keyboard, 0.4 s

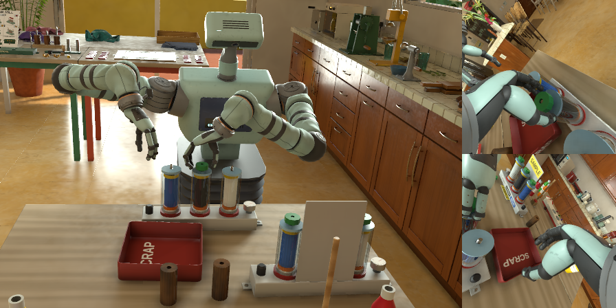R -192 468 1166, 1 100 0, 61 0 -79, 48, tips 13 9 104, 20 70 105, 5 69 106. L -46 528 1242, 0 100 0, 100 0 1, 48, tips 13 -9 105, 20 -69 105, 5 -70 105. Base. Camera 1518, 2 37 93, 100 -7 0

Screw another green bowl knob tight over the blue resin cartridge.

L> d34 r40 q7 x1
